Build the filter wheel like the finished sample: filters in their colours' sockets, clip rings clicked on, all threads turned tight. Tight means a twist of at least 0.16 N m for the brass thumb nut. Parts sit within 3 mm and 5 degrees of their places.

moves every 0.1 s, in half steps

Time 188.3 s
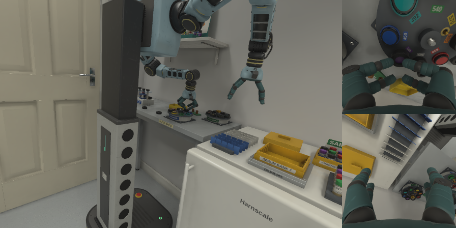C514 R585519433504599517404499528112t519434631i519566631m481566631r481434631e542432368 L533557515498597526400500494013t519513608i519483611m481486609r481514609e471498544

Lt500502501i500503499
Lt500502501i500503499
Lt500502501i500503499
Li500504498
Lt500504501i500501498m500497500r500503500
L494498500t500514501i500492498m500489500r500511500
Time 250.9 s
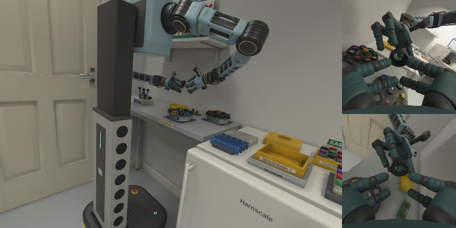C514 R529521517433540562542451577033t519475610i519524609m481524609r481476609e571464415 L522521515574504433443451434023t519519610i519480610m481491604r481509604e406504554

R494498498
R496498498
hold
hold
R489500507
R481502514
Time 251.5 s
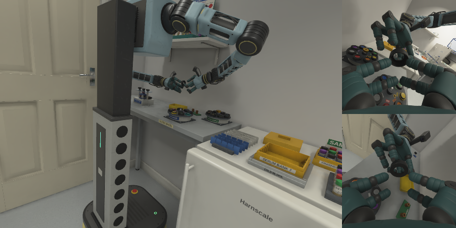C514 R528521518433540562542451577033t519475610i519524609m481524609r481476609e571464415 L522522515574504433443451434023t519519610i519480610m481491604r481509604e406504554

R479502514
hold
hold
hold
hold
Rt500505500i500495500m500494500r500506500
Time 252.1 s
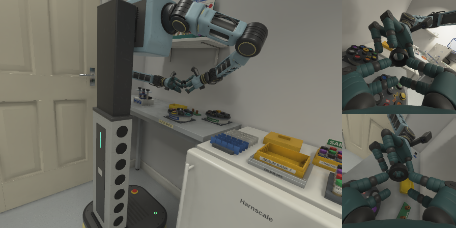C514 R526521519433540562542451577033t519475610i519524609m481524609r481476609e571465417 L522522515574504433443451434023t519519610i519480610m481491604r481509604e406504554

Rt500511500m500490500r500510500
Rt500508500i500495500m500495500r500505500
Rt500500499i500495500m500495500r500505500
Rt500503497i500496498m500497498r500503498 Lt500491495i499515489m500502499r500498499
Ri500496497m500497497r500503497 Lt500490494i499517488m500504498r500496498
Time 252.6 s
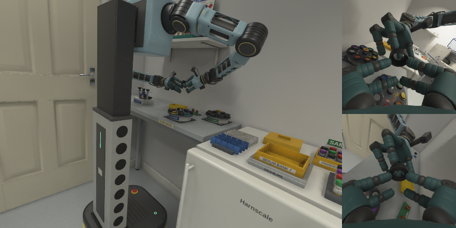C514 R526521519433540562542451577022t519480609i519519609m481516609r481484609e571465417 L522522515574504433443451434023t519519610i519479610m481492604r481509604e406504554

Rt500505498i500495497m500496497r500504497 Lt500493496i499513491m500500501r500500501
Rt500505498i500494497 Li499513491
Rm500497499r500503499 Lt500492496i499514491m500499501r500501501
Rt500506497i500493496m500497499r500503499 Lt500491495i499515489m500501499r500499499
Rt500507497i500492496 Lt500490494i499517487m500503497r500497497
Ri500491495m500497498r500503498 Lt500489493i499518486m500504496r500496496
Lt500488492i499520484m500505496r500495496
Rt500508496i500489494m500497499r500503499 Lt500490494i499516489m500503498r500497498
Lt500497498i500506497m500501500r500499500
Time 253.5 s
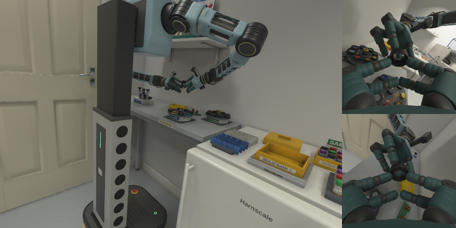C514 R526521519433540562542451577022t519481609i519520609m481509604r481491604e571465417 L522521516574504433443451434023t519519610i519480610m481494602r481506603e406504554

Rt500509495i500488493m500498499r500502499 Lt500501500i500499500m500498501r500502501
Lt500504500i500496500m500496501r500504501
Rt500509494i500486491m500498498r500502498 Lt500506500i500495500m500494500r500506500
Rt500510494 Lt500507502i500493502m500486504r500513504
Ri500485490m500498499r500502499 Lt500503500i500494502m500486505r500513505
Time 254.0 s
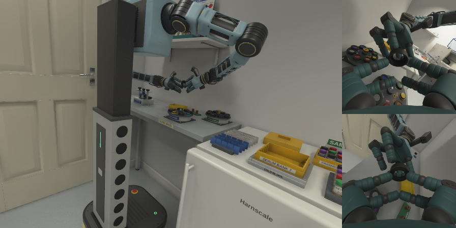C514 R526521519433540562542451577022t519482609i519520609m481507603r481493603e571465417 L522522515574504433443451434035t519526610i519474610m481485605r481515605e406504554

Rm500498499r500502499 Li500498501r500511505
Rt500511493i500484489m500497498r500503498 Lt500499499i500502499m500493503r500507503
Ri500483488
L496498500
Rt500508495i500487492m500501501r500499501 L487500507i500501499
Rt500505497i500492495m500505503r500495503 L473504516r500501500
